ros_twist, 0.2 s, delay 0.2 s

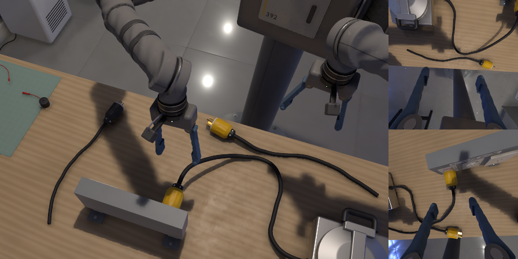R 601 -98 206, 18 16 -97, 13 -98 -14, 84. L 383 162 282, 0 0 -100, 5 -100 0, 124. Camera 933 96 1014, -44 -20 -87, -46 89 2

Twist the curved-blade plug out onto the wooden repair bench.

right_twist: {linear: {x: 0.084, y: 0.036, z: -0.159}, angular: {x: 0.03, y: -0.03, z: 0.03}}
right_gripper: {position: 0.084}
left_twist: {linear: {x: 0.000, y: 0.000, z: 0.000}, angular: {x: 0.00, y: 0.00, z: 0.00}}
left_gripper: {position: 0.124}
